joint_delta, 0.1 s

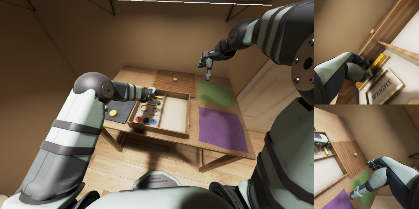R joints 165 -15 -28 102 -35 -27 10, 529 -238 300, 0 0 -100, 100 0 0, 81, tips 13 -10 103, 18 89 104, 3 90 105, -11 90 102. L joints 117 -11 20 80 8 17 -8, 649 -10 26, 27 -8 -96, -91 31 -28, 7, tips 13 -33 104, 20 -52 105, 5 -52 105, -8 -36 47. Torso joints 628. Base. Head -3 51. Camera 130 -5 576, 63 -4 -78, -6 -100 0

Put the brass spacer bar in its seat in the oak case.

L500500501485503459499493t502483493i499508497m500507496r500500500 B500500500
